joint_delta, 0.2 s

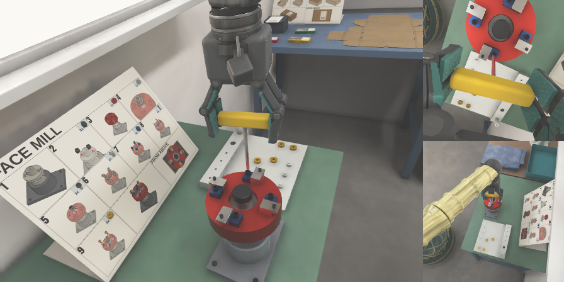R joints 126 14 62 89 -54 -76 -25, 741 87 271, -1 0 -100, 100 -5 -1, 82. Torso joints 569. Base. Camera 658 434 522, 30 -73 -61, -95 -28 -14

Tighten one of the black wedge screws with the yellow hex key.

R468514543501460471252490 B500500500
